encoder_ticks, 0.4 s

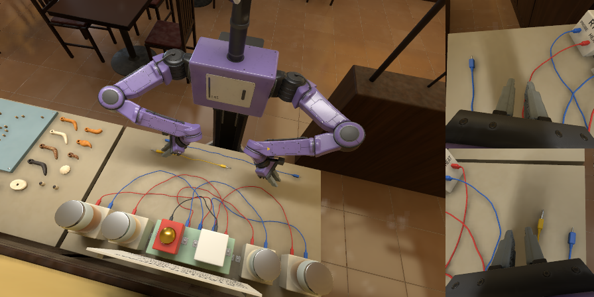R joints 84 46 63 135 -66 -152 46, 345 -257 83, 26 -65 -71, -93 -36 -1, 21. L joints 99 50 53 135 -77 -135 26, 377 289 103, 28 65 -71, 92 -40 1, 21. Torso joints 819. Base. Camera 745 72 993, -47 -6 -88, -21 98 5
3006,2571,2767,3584,1302,320,2574,21,3177,2614,2653,3584,1175,515,2343,21,819,0,0,2048

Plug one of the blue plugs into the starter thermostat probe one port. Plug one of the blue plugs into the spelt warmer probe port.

3109,2452,2637,3584,1440,502,2794,21,3189,2722,2548,3607,1220,514,2514,21,819,0,0,2048
